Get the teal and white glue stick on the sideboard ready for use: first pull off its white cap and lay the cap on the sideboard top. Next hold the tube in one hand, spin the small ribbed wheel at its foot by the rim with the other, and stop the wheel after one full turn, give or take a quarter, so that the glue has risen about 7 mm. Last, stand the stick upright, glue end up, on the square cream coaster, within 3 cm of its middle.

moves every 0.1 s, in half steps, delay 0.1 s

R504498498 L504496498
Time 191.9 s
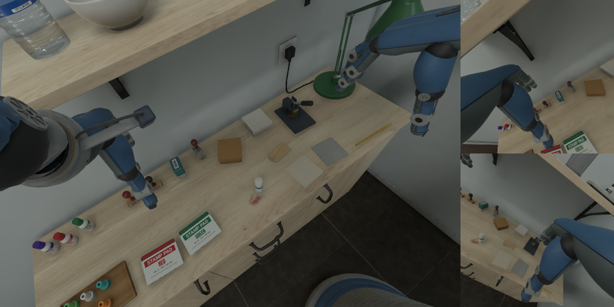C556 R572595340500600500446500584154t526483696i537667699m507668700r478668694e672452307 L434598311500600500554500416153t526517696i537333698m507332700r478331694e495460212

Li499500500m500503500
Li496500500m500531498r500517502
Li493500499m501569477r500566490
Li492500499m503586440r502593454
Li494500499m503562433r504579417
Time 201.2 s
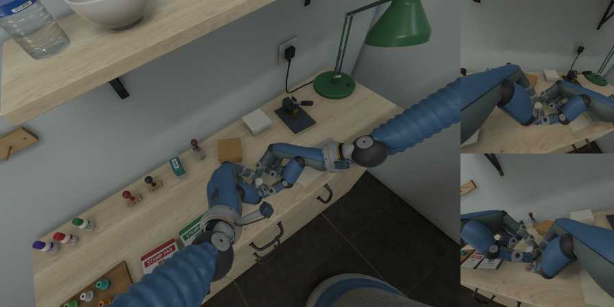C556 R505663325436564458446500584005t526552698i529595700m511570607r481566595e663575347 L501651322554577535554500416005t526449698i529406700m511430612r481435599e447527200

Lm500500495r500499496
Rm500501497r500502497
L502494499m500500495r500499496
L502492499
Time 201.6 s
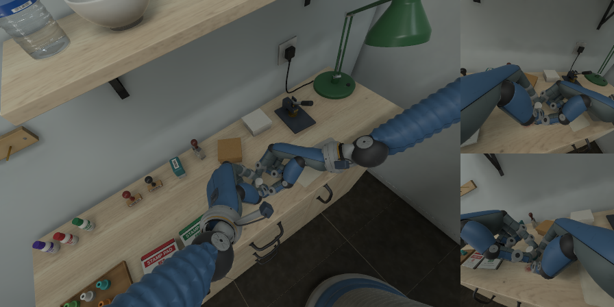C556 R505663325436564458446500584006t526552698i529595700m511571602r481568591e663575347 L501651322554577535554500416005t526450698i529406700m511430606r481434594e447527200

L502486499m500499496r500498497
Rm500501499r500501499 L504478498
L502472499t502484495m500498498r500498498
L502464499
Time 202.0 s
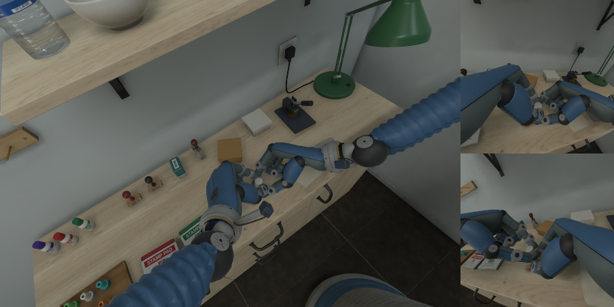C556 R505662325436564458446500584006t527551698i529595700m511572602r481569590e663574347 L501649322554576535554500416005t526449698i529406700m511429602r481432591e447526199

L495468494
L487472491
L470486481
L455502473
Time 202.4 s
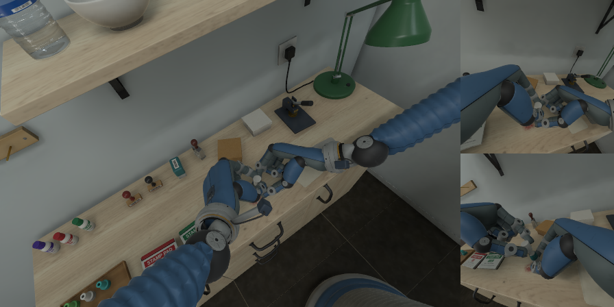C556 R505663325436564458446500584006t527551698i529595700m511572601r481569590e663575347 L499644321554577535554500416006t526449697i529406700m511428601r481431590e447521197

L444524465
L443546466
R501498497 L452562471
L467572479
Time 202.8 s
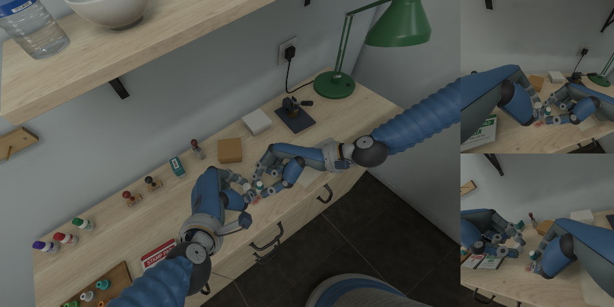C556 R505663325436564458446500584006t527551698i529595700m511572601r481569590e663575347 L491649317554577534554500416006t526449697i529406700m511428601r481431590e444525190

L477570485
L488562490
L495548494
L500532496t503485496
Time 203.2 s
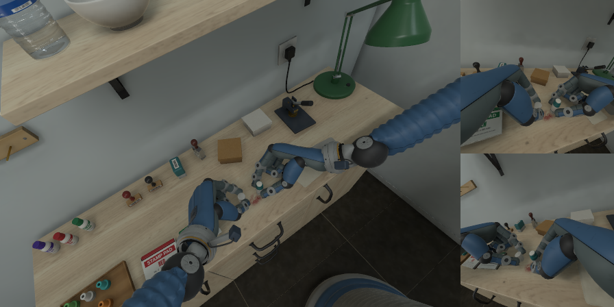C556 R505663324436564458446500584006t527552698i529595700m511572601r481569590e663575347 L487661315555577534553499415006t526449697i529406700m511428601r481431590e442538186

L501520497
L502510499
L503506501
hold
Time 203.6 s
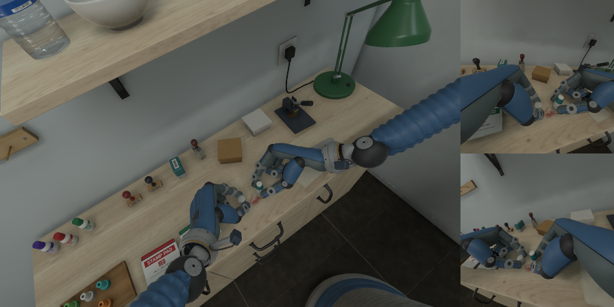C556 R505663324436564458446500584006t527552698i529595700m511572601r481569590e663575347 L486665314554576535554500416006t527449697i529406700m511428601r481431590e442543185

hold
hold
R502494499t502519495i503482494 L504498498t502489497i502511496
R503490501t502521494i503480493 Lt500496499i500504499
R503484501493504499500 Lt500501500i500499500
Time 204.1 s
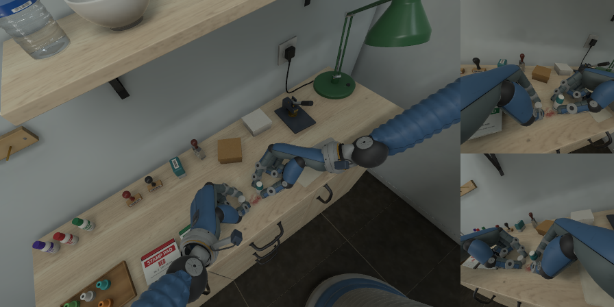C556 R505663324436564458446500584006t527552698i529595700m511572601r481569590e663575346 L486665314554576535554500416006t527449697i529406700m511428601r481431590e442543185

R503478501485508497500i503479493 Lt500502500i500498500
R504472500473512496500 Lt500503500i500497500
R503466501465516493500 Lt500504500i499496500
R504460500458518492500 L502492499t500510500i498487500m500502508r500503507
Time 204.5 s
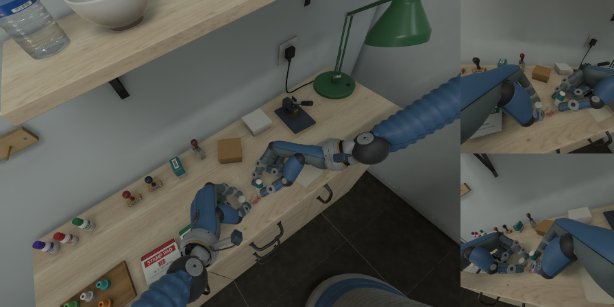C556 R505660324434561455450509586006t527552698i529595700m511572601r481569590e663572347 L487665314554577535554500416011t527452698i529403700m511428601r481431590e442543185

R504454503455520491500 L501486497502498499500t500507500i498489500m500501507r500505510
R504452500454520490500 L498476492509494495500t500504500m500501512r500503512
R506450499454520490500 L497468486515488490500r500501509
R504450496455520491500e479430508 L497456477525480483500m499499506r500500506
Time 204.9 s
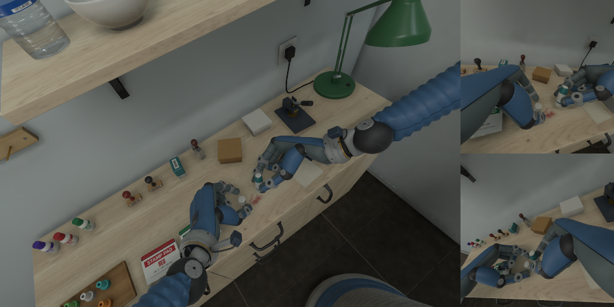C556 R505652325431551449461533586006t527552698i529595700m511572601r481569590e662563349 L486664314554575537555501417023t527460698i527391700m511430611r481435601e441543184

R504450496457520490500e479428506 L496444471531476477500m499500504r500500504
R504452496457520490500e478426505 L501440462535472476500m499500504
R505450493455518491500e477420503 L503436458537472475500
R507452492455518491500e471416501 L510436454537472475500m500500503
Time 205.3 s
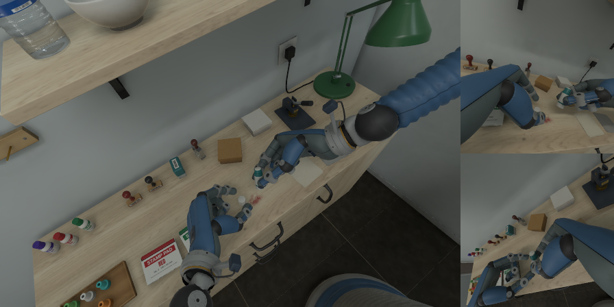C556 R505644324427541446474556578006t527552698i529595700m511572601r481569590e661553351 L486655310556562555566507425023t527460698i527390700m510430617r481435606e440554167

R507452492455518491500e465412498 L518438452537472475500
R508454489455518491500e466406495 L527442451537472475500
R507454487455518491500e457402490 L534444451538474474500
R508458485457518490500e450394485 L538448456537476475500
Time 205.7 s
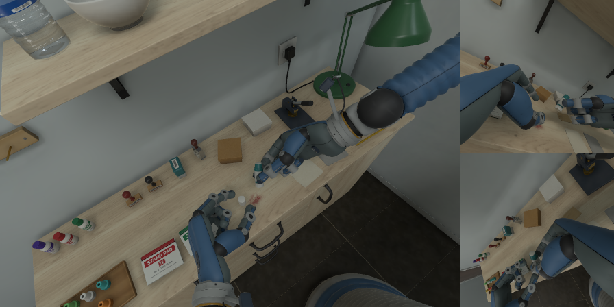C556 R505636322422530445484576563006t527552698i529595700m511572601r481569590e659542351 L488645303551543574579511439023t527460698i527390700m511430619r481435606e442565151

R509464482459518490500e437384478 L543450460537476475500
R508472485461516490500e442400478 L543456469531478477500
R505478488467514492500e464444487 L542466481528482479500
R504482491472512494500e489486496 L540470491525484483500i501501500
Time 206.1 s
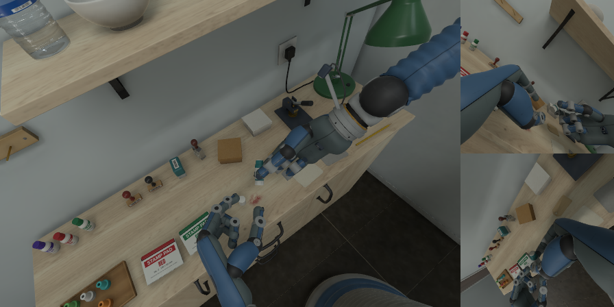C556 R506630321417520448496591542006t527552698i529595700m511572601r481569590e653525349 L494635297543520588588510454023t527460698i527390700m511430619r481435606e445574147

R504484487473512496500 L539474502525484483500
R508486485470514493500 L539478514529480481500
R509488487465516493500 L537484524532478479500i499500500
R509488491470512495500 L532492528536476477500e543604579
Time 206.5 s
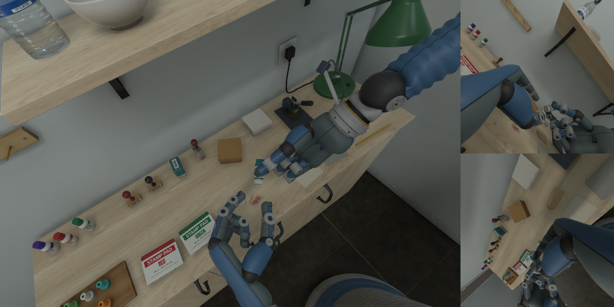C556 R506628319413515453502596526006t527552698i529595700m511572601r481569590e656527350 L499631299534503594594507465023t527460698i528391700m511430619r481435606e448585155

R505490493479508497500 L523496527534476478500
L517500520527480482500
R502496495 L514496518518486486500
L512496523509492491500
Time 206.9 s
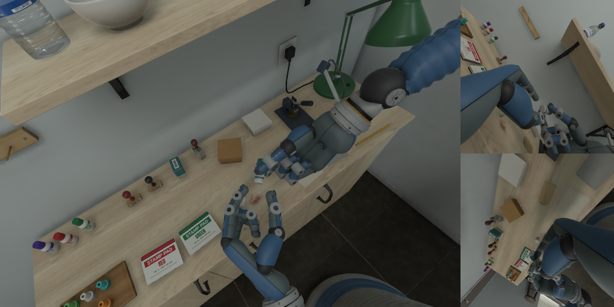C556 R507627319412512455505598517006t527552698i529595700m511572601r481569590e660532351 L500630303524486596597502476023t527460698i528390700m511430619r481435606e453596163

L510492529504496496500t500496501i500505500
L511492530
L509492527t500501500i500502499
L508492521t500498500i500501500
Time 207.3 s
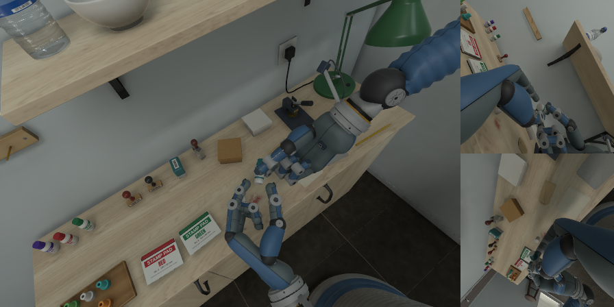C556 R507627319412512454504598517006t527552698i529595700m511572601r481569590e660533351 L502629307521482596598500479018t527456698i528394700m511430619r481435606e456601169

L506494512
Li501501500
hold
hold
Lt500494500i500504500
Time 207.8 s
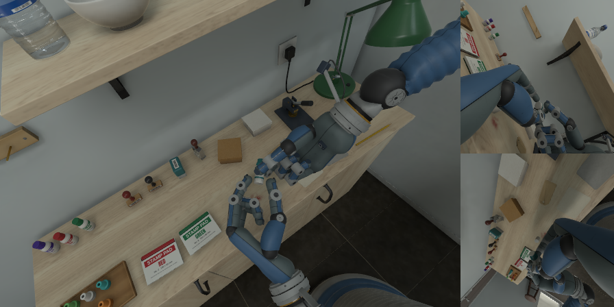C556 R506627319412511454504598517006t527552698i529595700m511572601r481569590e660533351 L502629309521483596598500479016t527455698i529395700m511430619r481435606e457601171

hold
Lt499494499i499504500
Lt500495500i500505500
Lt499495500
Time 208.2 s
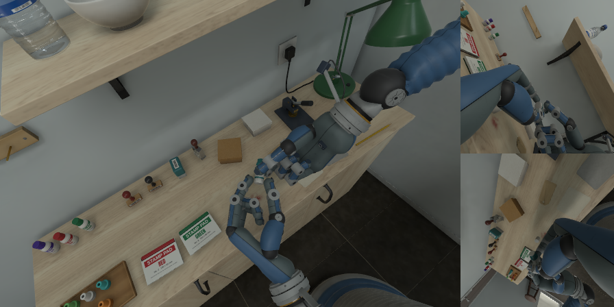C556 R506627319412511454504598517006t527552698i529595700m511572601r481569590e660533351 L502629309521483596598500479008t527449698i529399700m511430619r481435606e456601171

Lt500501500i501505500
Lt500498499i500502499
Lt501495498i501505498m500500496r500500496
L503496501t501493498m500501495r500500495
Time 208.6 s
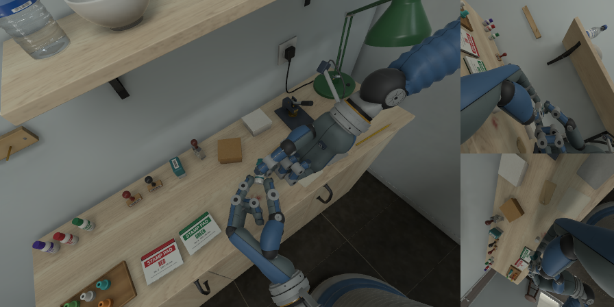C556 R507627319412511454504598517006t527552698i529595700m511572601r481569590e660533351 L502629309521483596598500479006t526449698i529402700m511430619r481435606e456601171

Lt501493498i501505498m500501495r500500495
Lm500500495r500500495
Li500506499m500500495r500499495
Lm500500495r500499496
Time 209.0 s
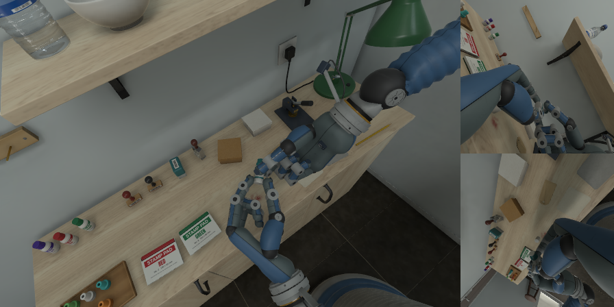C556 R506627319412511454504598517006t527552698i529595700m511572601r481569590e660533351 L502629310521483596598500479005t527447698i529402699m511430612r481435598e456601171

Lm500500495r500499496
Lm500500495r500499496
hold
Lm500500495r500499496
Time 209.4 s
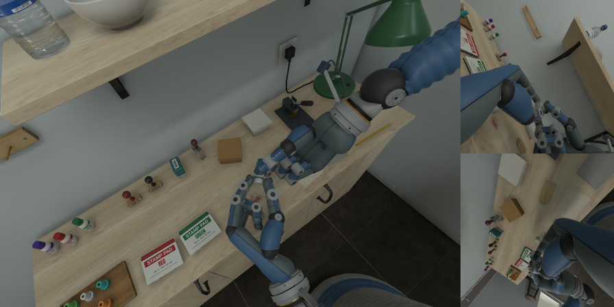C556 R506627319412511454504598517006t527552698i529595700m511572601r481569590e660533351 L502629310521483596598500479005t527447698i529402700m511430606r481433594e456601171

hold
Lm500499497r500498497
Lm500498498
hold
hold
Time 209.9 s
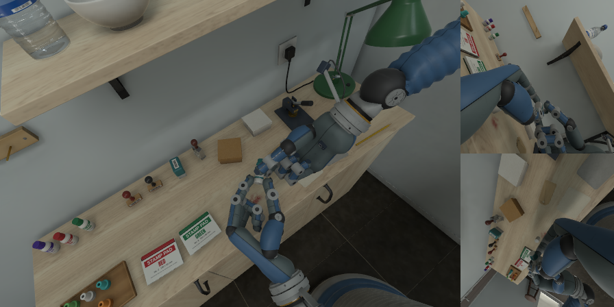C556 R506627319412511454504598517006t527552698i529595700m511572601r481569590e660533351 L502629310521483596598500479006t527447698i529402700m511428601r481431590e456601171

Lt501497499i501503499m500501502r500501502
Lt500504500i500496500m500501504r500501503
Lt500505500i500495500m500501505r500501504
Lm500500505r500501504
Lt500502500m500500504
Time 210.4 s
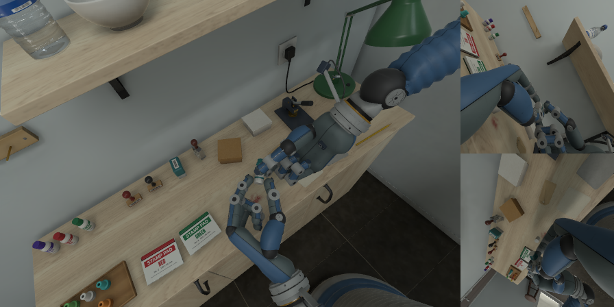C556 R506627319412511454504598517006t527552698i529595700m511572601r481569590e660533351 L502629310521483596598500479012t527452698i529398700m511429606r481432594e456601171

Lm500500503r500500503
Lt500499500i500501500m500500502r500500502
Lt500496500i500504500m500500502r500500502
Lt501492499i501509499
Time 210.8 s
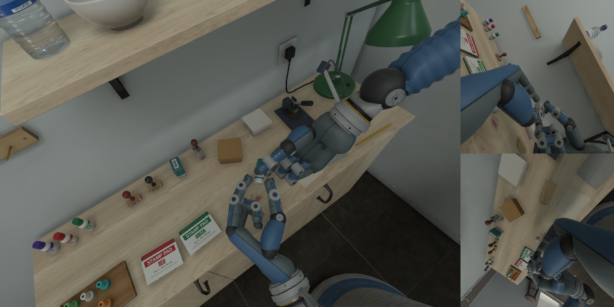C556 R506627319412511454504598517006t527552698i529595700m511572601r481569590e660533351 L502629310521483596598500479012t527452698i529397700m511429609r481433597e456601171

Lt501489498i501511498m500500502r500500501
Lt499491498i501509498r500500501
Lt498492498i502508498
Lt496491498i504509498r500500501
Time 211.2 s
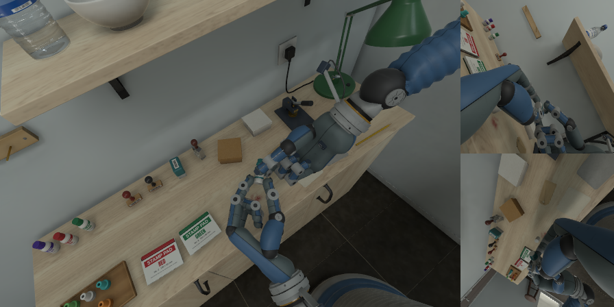C556 R506627319412511454504598517006t527552698i529595700m511572601r481569590e660533351 L502629310521483596598500479005t526447697i530402700m511430611r481433598e456601171

Lt495490498i506509498m500500501
Lt494489499i506510498
Lt495488499i506511498
Lt496488499i505511498
